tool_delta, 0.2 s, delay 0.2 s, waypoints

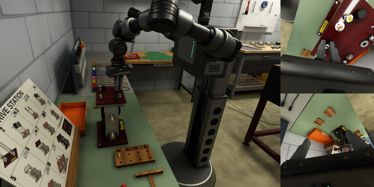R -107 271 1297, -15 88 -45, 95 0 -31, 100. L -99 367 823, 0 100 0, -84 0 -54, 12. Camera 1394, 2 43 90, 100 -4 0

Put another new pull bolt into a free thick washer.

R500500500 L498503500500500601488
